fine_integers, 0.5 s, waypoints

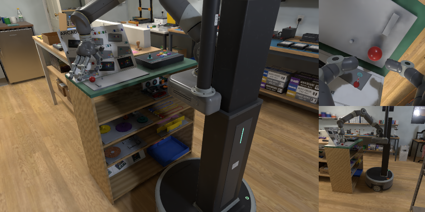R 566 374 944, 0 -1 -100, -49 87 -1, 47, tips 0 -36 158, 30 124 157, 0 34 160, -30 124 157. Base. Camera -544 697 1335, 72 -50 -49, -58 -82 -2
56629,37382,94370,7956,-30336,112,4696,0,-3618,15818,3034,12442,15703,0,3408,16025,-3034,12415,15701,0,0,0

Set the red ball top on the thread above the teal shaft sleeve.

56537,38274,93480,8049,-30369,-2,4680,0,-3592,15818,3034,12480,15681,0,3418,16016,-3034,12445,15675,12,0,0
